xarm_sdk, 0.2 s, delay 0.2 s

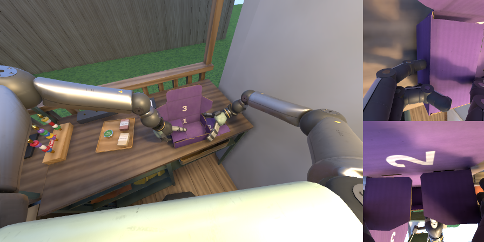R 523 -190 44, -14 85 -50, -99 -17 0, 126, tips 0 -96 130, 23 89 137, 0 89 137, -23 89 137. L 476 10 65, 18 -27 -95, 10 -95 29, 50, tips 0 89 138, 23 -4 144, 0 22 98, -23 -4 145. Base. Head -7 53. Camera 129 -11 656, 59 -7 -80, -12 -99 0
right.set_servo_cartesian([523.2, -189.8, 43.9, -179.7, 59.8, -80.2])
right.set_gripper_position(850)
right.move_thumb(0.0, -96.5, 130.0)
right.move_index(23.0, 89.2, 137.0)
right.move_middle(0.0, 88.8, 137.5)
right.move_ring(-23.0, 88.9, 137.1)
left.set_servo_cartesian([476.5, 9.9, 65.0, 163.1, -8.2, 8.2])
left.set_gripper_position(336)
left.move_thumb(0.0, 89.1, 137.8)
left.move_index(23.0, -4.3, 144.3)
left.move_middle(0.0, 21.5, 97.7)
left.move_ring(-23.0, -4.0, 145.1)
base.move(0.0, 0.0, 0.0)
head.move(-7.2, 53.0)

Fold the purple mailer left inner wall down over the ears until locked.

right.set_servo_cartesian([522.3, -187.9, 43.6, -178.8, 59.7, -78.4])
right.move_thumb(0.0, -93.5, 133.0)
right.move_index(23.0, 92.2, 134.0)
right.move_middle(0.0, 92.8, 134.5)
right.move_ring(-23.0, 92.8, 134.1)
left.set_servo_cartesian([476.9, 8.0, 66.0, 163.1, -8.2, 8.6])
left.set_gripper_position(457)
left.move_thumb(0.0, 107.6, 121.3)
left.move_index(23.0, -16.6, 150.1)
left.move_middle(0.0, 21.6, 98.3)
left.move_ring(-23.0, -16.6, 148.0)
head.move(-7.3, 53.1)
